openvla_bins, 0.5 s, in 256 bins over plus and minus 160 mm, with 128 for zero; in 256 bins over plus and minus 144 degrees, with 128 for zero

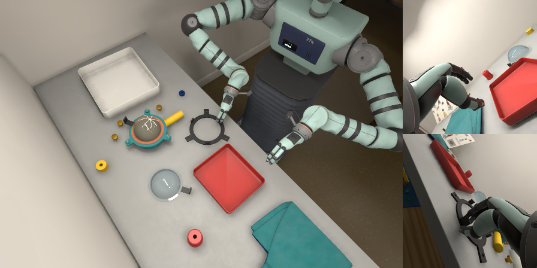R 90 -69 1133, -26 68 69, -38 58 -72, 18, tips 13 24 104, 18 55 105, 3 54 105. L 253 83 882, -41 73 55, 60 -23 76, 50, tips 13 -8 104, 18 -70 106, 3 -71 105. Base. Camera 979, 1 -48 -88

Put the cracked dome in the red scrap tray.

128 96 69 128 128 128 55 128 128 128 128 128 128 128 128 128 128 128 128 128 128 128 160 128 128 128 128 128 128 128 128 128 128 128 128
